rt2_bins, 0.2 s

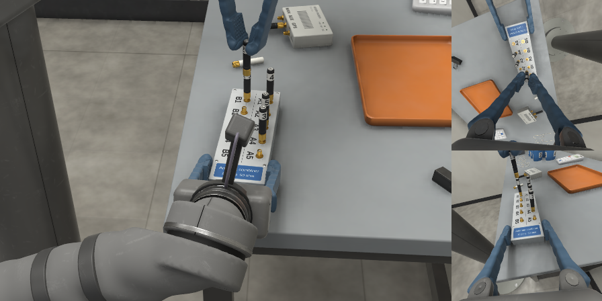R 404 -22 24, -28 86 -42, 95 31 0, 69. L 365 83 148, 1 -1 -100, -100 8 -1, 8. Camera 694 -627 604, -35 69 -63, 90 45 -1

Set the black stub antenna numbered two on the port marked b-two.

0 128 128 128 128 128 128 134 125 131 110 128 128 128 255
